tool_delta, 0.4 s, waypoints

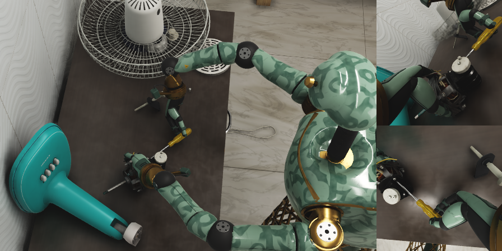R 29 1567 884, 43 38 -82, -31 91 27, 10, tips 14 26 105, 17 49 106, 4 49 105. L -88 1567 762, -12 99 12, 61 17 -78, 71, tips 4 1 103, 19 -84 106, 4 -81 105. Camera 1615, 3 86 50, 100 -3 0

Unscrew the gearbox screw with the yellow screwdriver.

R501499499448496493490t502517495i499486495m500495498 L502500504501501501485t511452490i498531502m500517499
